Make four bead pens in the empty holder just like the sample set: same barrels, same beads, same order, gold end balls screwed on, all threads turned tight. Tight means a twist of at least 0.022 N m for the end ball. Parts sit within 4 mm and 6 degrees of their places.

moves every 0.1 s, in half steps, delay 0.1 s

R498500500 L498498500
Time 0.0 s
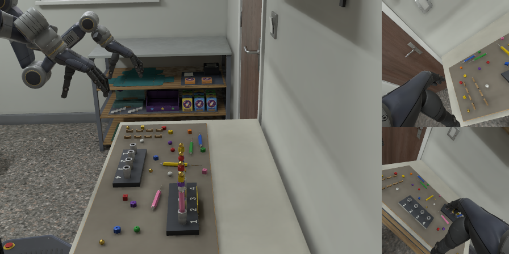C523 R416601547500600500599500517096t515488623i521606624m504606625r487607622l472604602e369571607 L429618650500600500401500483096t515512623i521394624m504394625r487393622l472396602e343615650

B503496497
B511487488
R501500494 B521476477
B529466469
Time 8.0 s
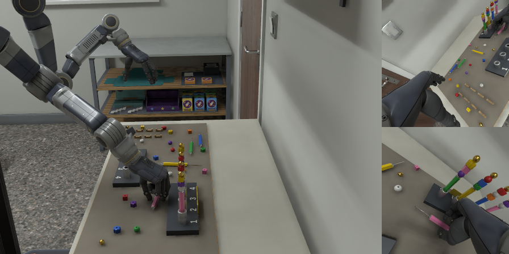C523 R466673519500600500599500487013t515527625i515566625m506544574r490540566l478539559e380598562 L442623650500600500407500536096t515512623i521394624m504394625r487393622l472396602e370617626

hold
Rt500506500i500496500
Rt500507500i500495500
Ri500495500
Rt500506500i501494500
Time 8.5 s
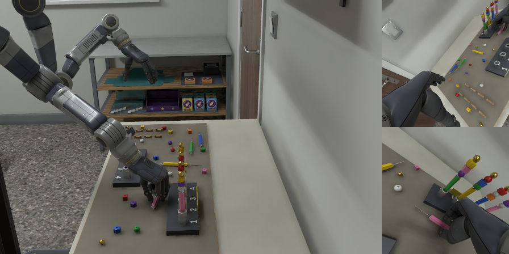C523 R466673519500600500599500487006t515532625i515563626m506544574r490540566l478539559e380598562 L442623650500600500407500536096t515512623i521394624m504394625r487393622l472396602e369617626

Rt500505500i501495500
Rt500505500i501494500
Rt500503499i500496499
Rt500505498i500495498m500500498r500500498l501500498
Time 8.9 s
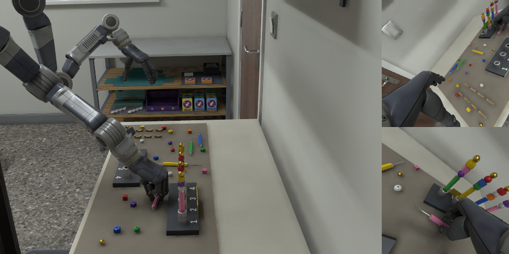C523 R466673519500600500599500487001t515535625i516560626m506544574r490540566l478539559e380598562 L442623650500600500407500536096t515512623i521394624m504394625r487393622l472396602e369617626

Rm500500497r500500497
R494500499l501500497
R488500500m500500497r500500497
R482500501
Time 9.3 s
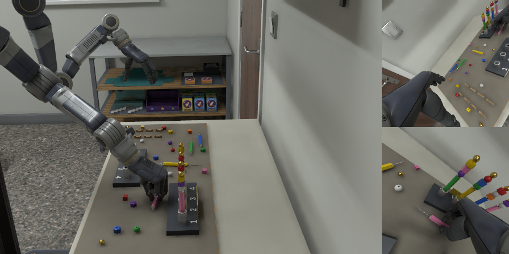C523 R465673519500600500599500487001t515536625i516559626m506544571r490540563l479539557e379598562 L442623650500600500407500536096t515512623i521394624m504394625r487393622l472396602e369617626

R477500502m500500497r500501498l500501499
R475500503
R475500503
R480500500
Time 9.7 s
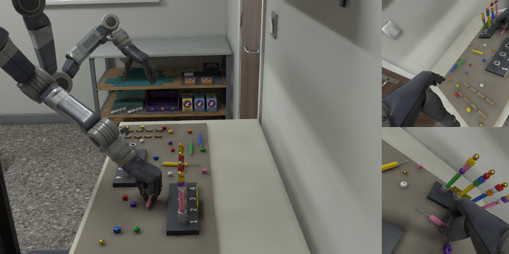C523 R460673520500600500599500487001t515536625i516559626m506544569r490541561l479540556e374599563 L442623650500600500407500536096t515512623i521394624m504394625r487393622l472396602e369617626

R486500499
hold
hold
hold
Rt500502499i500498499
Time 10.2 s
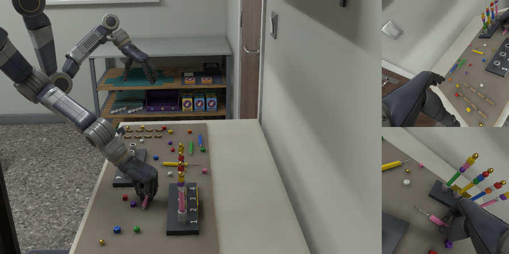C523 R459673520500600500599500487002t515535624i516560625m506544568r490541561l479540556e373599564 L442623650500600500407500536096t515512623i521394624m504394625r487393622l472396602e370617626

Rt500501500i500501500
Rt500499500i500502500
Rt500497500i500503500
Rt500496500i499504500
Rt500491500i499507500m500500502r500500501l500500501
R498498500t500493500i499505500m500499503r500500502l500500502
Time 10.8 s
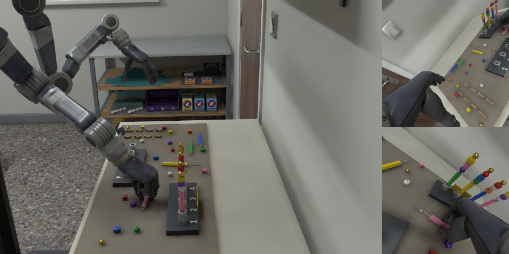C523 R459673520500600500599500487008t515531625i515564625m506544569r490541561l479540556e373599564 L442623650500600500407500536096t515512623i521394624m504394625r487393622l472396602e370617626

Rm500499504
Ri500501500r500500502l500500502
Rm500500502r500500502
Rm500501502r500500502
Rl500499501
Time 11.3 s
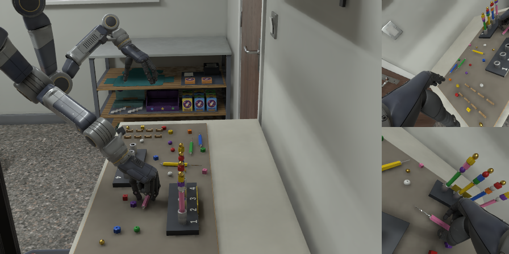C523 R459673520500600500599500487014t515526624i515567626m506543573r490541565l478540558e373599564 L442623650500600500407500536096t515512623i521394624m504394625r487393622l472396602e370617626

R498492498r500500501
R498478498
R498454500l501500501
R498428500
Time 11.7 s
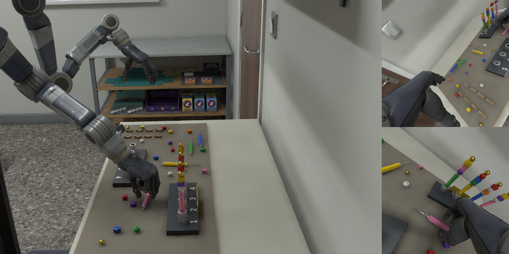C523 R459668520500600500599500487015t515526625i515567626m507544574r490541566l478539559e373597565 L442623650500600500407500536096t515512623i521394624m504394625r487393622l472396602e370617626

R498410500e513466531
R498398500e518460534
R498398498e519462528
R498404498e520466524
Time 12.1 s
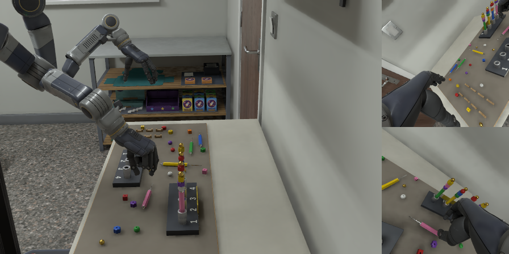C523 R459647520500600500599500487015t515526625i515568626m507544574r490541566l479539560e375590572 L442623650500600500407500536096t515512623i521394624m504394625r487393622l472396602e369616626

R498422498 L498498498
R498446498
R498470498
R498488498
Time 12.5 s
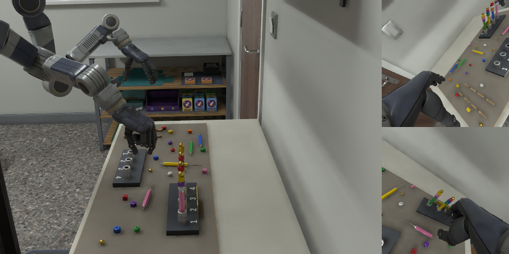C523 R458634520500600500599500487015t515526625i515568626m507544574r490541566l479539560e378585575 L442623650500600500407500536096t515512623i521394624m504394625r487393622l472396602e370617626

hold
hold
hold
R498504500 L498502500
R498514500e502510502 L498512500e504512501
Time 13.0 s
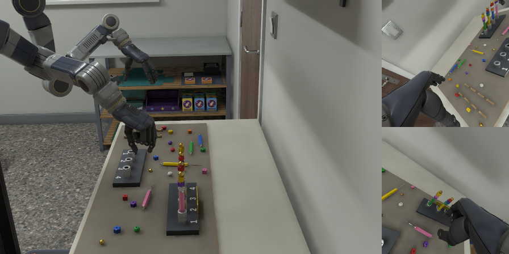C523 R459634520500600500599500487015t515526625i515568626m507544574r490541566l479539560e378585575 L442623650500600500407500536096t515512623i521394624m504394625r487393622l472396602e370617626

R498526498e502526502 L498526498e504528501
R498538498e502538500 L498538498e502538502
R498548498e498544498 L498546498e498542500
R498550500e496546497 L498550498e496542497
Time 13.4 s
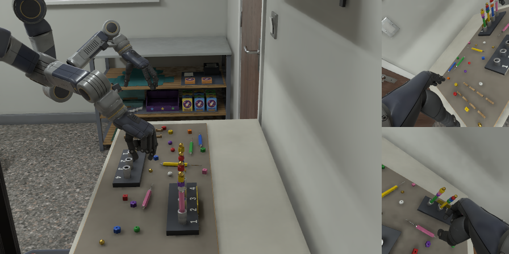C523 R459643520500600500599500487015t515526625i515568626m507544574r490541566l479539560e378593575 L442631650500600500407500536096t515512623i521394624m504394625r487393622l472396602e369624625

R498544500e498542500 L496544497e500540500
R498540500e500540500 L496538499e502540502
R498540498e500540500 L498540500e502540502
R498540498e500540500 L498540498e502540500
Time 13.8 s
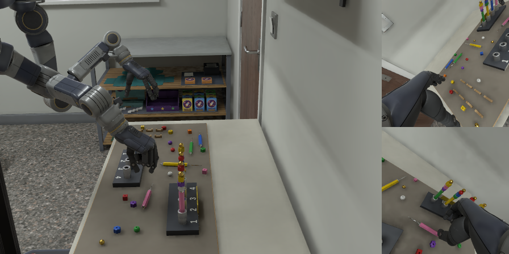C523 R459652520500600500599500487015t515526625i515568626m507544574r490541566l479539560e378603574 L442641650500600500407500536096t515512623i521394624m504394625r487393622l472396602e369634625

R498540498e500540500 L498540498e502540500
R498538500e500540500 L498538498e504540503
R498538500e500540500 L498536498e504540503
R498536500e502538500 L498536500500500500500e504540503
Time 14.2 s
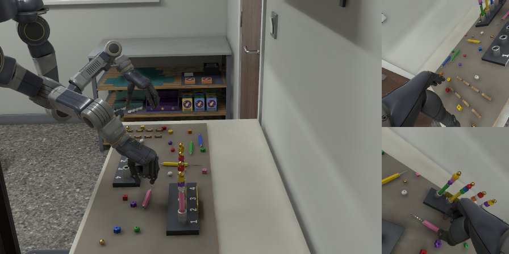C523 R459661520500600500599500487015t515526625i515568626m507544574r490541566l479539560e378612574 L442650650500600500407500536096t515512623i521394624m504394625r487393622l472396602e369643625

R498530498e504536503 L498530500e507538503
R498518498e504526503 L498518498e509530504
hold
hold
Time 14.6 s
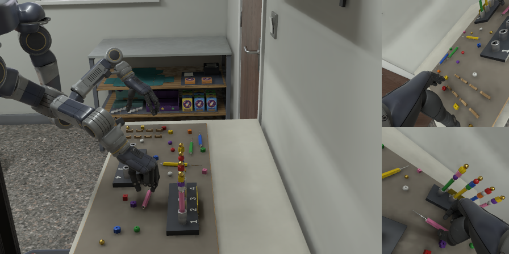C523 R459666520500600500599500487015t515526625i515568626m507544574r490541566l479539560e379617575 L442655650500600500407500536096t515512623i521394624m504394625r487393622l472396602e370649626

hold
hold
L498500500
Re495512493
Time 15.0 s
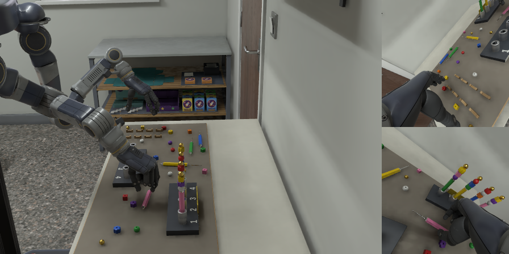C523 R459666520500600500599500487015t515526625i515568626m507544574r490541566l479539560e379617575 L442655650500600500407500536096t515512623i521394624m504394625r487393622l472396602e370649626

Re480540476
Re469562458
Re467566447
Re470562442
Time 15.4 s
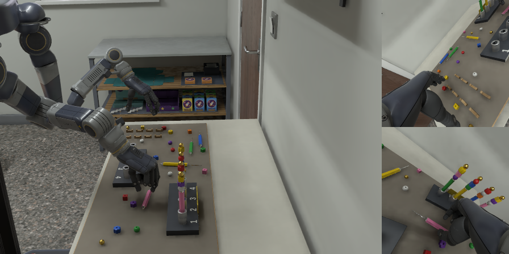C523 R459666520500600500599500487015t515526625i515568626m507544574r490541566l479539560e373628567 L442655650500600500407500536096t515512623i521394624m504394625r487393622l472396602e370649626

Re473558438
R498500500500500500500e476552432
Re478546431
R498500498e483540430
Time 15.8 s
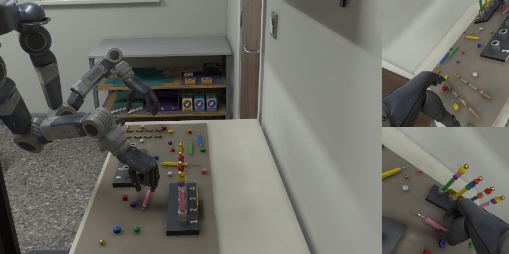C523 R459666520500600500599500487015t515526625i515568626m507544574r490541566l479539560e367640552 L442655650500600500407500536096t515512623i521394624m504394625r487393622l472396602e370649626

Re486534432
Re490528435
Re493522440
Re495516448
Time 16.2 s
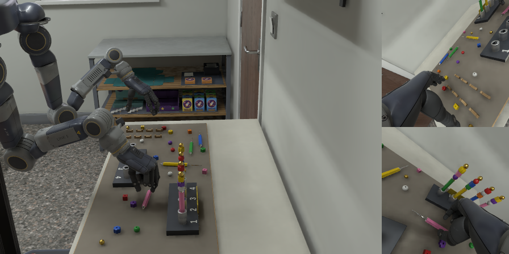C523 R459666520500600500599500487015t515526625i515568626m507544574r490541566l479539560e364646538 L442655650500600500407500536096t515512623i521394624m504394625r487393622l472396602e370649626

Re496512455
Re497510461
R498500500
hold
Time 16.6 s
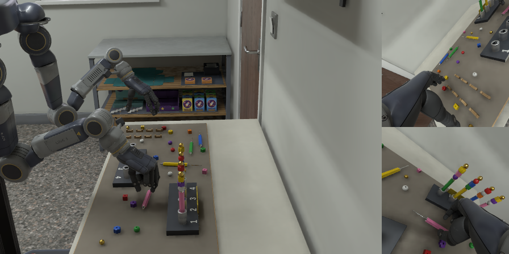C523 R459666520500600500599500487015t515526625i515568626m507544574r490541566l479539560e363648530 L442655650500600500407500536096t515512623i521394624m504394625r487393622l472396602e370649626

hold
Rt500499500i500502500
Rt500491502i499511502
Rt500477502i499525502
Rt500468499i500531499
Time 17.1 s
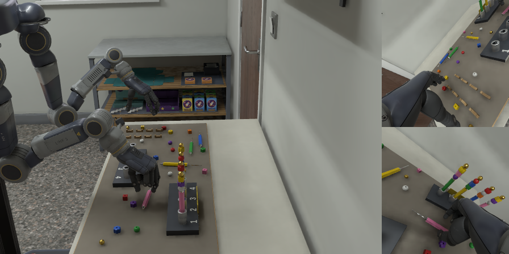C523 R459666520500600500599500487029t515518626i514579628m506544574r490541566l479539560e363648530 L442655650500600500407500536096t515512623i521394624m504394625r487393622l472396602e370649626

Rt500470497i501526496
Ri501515496
hold
hold
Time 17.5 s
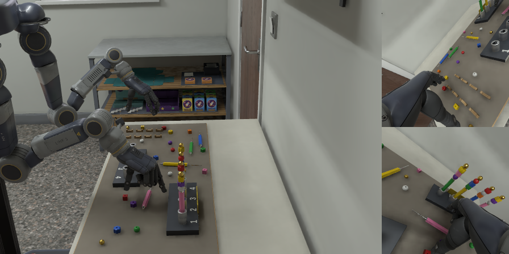C523 R459666520500600500599500487070t515489623i515604624m506544574r490541566l479539560e363648530 L442655650500600500407500536096t515512623i521394624m504394625r487393622l472396602e370649626

hold
R498500500498500500500t500512501i500492501
R498500502496500501500t501516500i500488501
R499500504494500501500t500515499i500488501
R501500506492500500500t500511493i500494499
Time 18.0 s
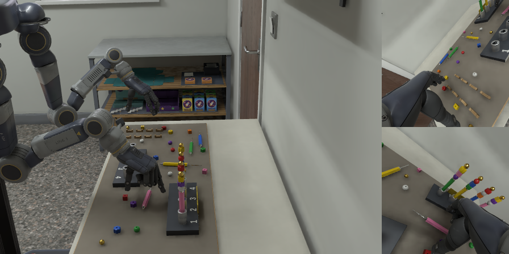C523 R459666520500600498599500487053t515501624i515594627m506544574r490541566l479539560e363648530 L442655650500600500407500536096t515512623i521394624m504394625r487393622l472396602e370649626

R500502508487500502500t501512486i500493490
R500504510486500501500t501510485i500490485
R500504510486498501500t501511488i501489483
R499502508486498501500t501511495i501490490
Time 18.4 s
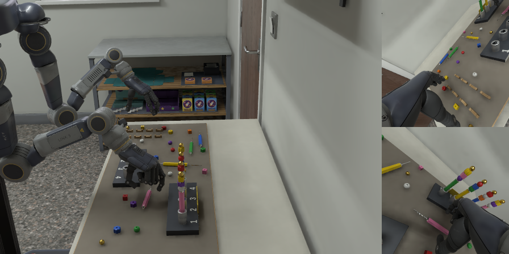C523 R459667522498599488599500487033t516515610i515581615m506544574r490541566l479539560e364648531 L442655650500600500407500536096t515512623i521394624m504394625r487393622l472396602e370649626

R499502508486500501500t501508498i502490496
R500502508486500501500i501490499
R500502508486500501500t500500499i501494500
R500502508486500501500i500496500
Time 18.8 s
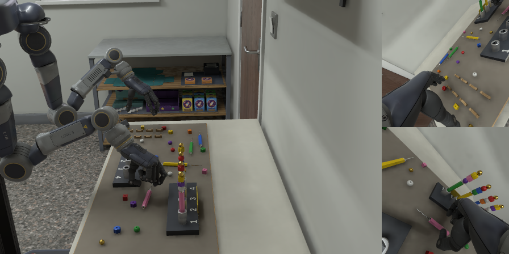C523 R459667523497597477599500488018t517524607i517569608m506544574r490541566l479539560e364648532 L442655650500600500407500536096t515512623i521394624m504394625r487393622l472396602e370649626

R500504510486498501500
R500504508486498501500t500503501
R500504508486500501500t500502501
R499504508487500502500t500502500i500498499m500500499r500500499l500500499
